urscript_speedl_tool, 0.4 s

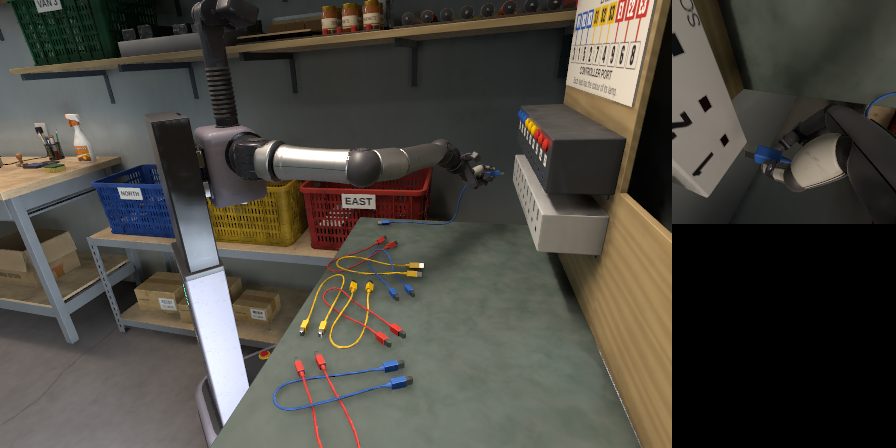R 442 341 1117, 94 -4 35, 1 100 7, 3, tips 13 27 104, 14 48 105, 6 38 53, -8 36 47. Base. Camera 521, -3 39 92, 100 7 0

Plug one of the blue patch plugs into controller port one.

speedl(in_tool([0.023, -0.003, 0.024, -0.16, 0.10, 0.12]), a=5)
rq_move(255)
set_thumb([0.000, 0.000, 0.000])
set_index([0.000, 0.000, 0.000])
set_middle([0.000, 0.000, 0.000])
set_ring([0.000, 0.000, 0.000])
set_base([0.000, 0.000, 0.000])
